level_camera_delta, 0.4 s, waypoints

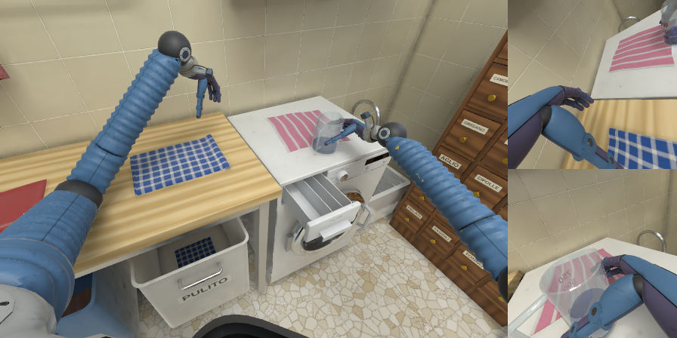R 297 509 798, -82 50 28, 33 0 95, 116, tips 15 -26 139, 23 110 142, 6 110 142, -11 111 137. L -169 375 776, 0 100 0, -34 0 -94, 116, tips 15 27 139, 23 -111 142, 6 -111 142, -11 -111 137. Camera 581, -1 66 75, 100 1 0

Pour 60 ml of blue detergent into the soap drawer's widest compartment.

R500500500500500500490t500508502i500491500m500491500r500491500 L500500500500500500500
